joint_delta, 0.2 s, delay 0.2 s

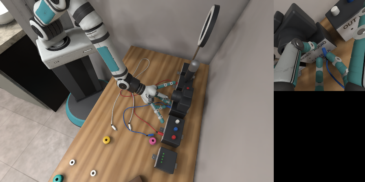R joints -26 45 110 159 41 18, 664 364 72, 68 60 -43, -41 -18 -90, 31, tips 0 -22 146, 111 -36 131, 14 21 147, -14 19 146, -111 -36 130. Torso joints 661. Camera 868 65 719, -46 27 -85, 51 86 -1

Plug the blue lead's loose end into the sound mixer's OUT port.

R506465542495508500499t500500500i502499498m499498500r500500500l498500499
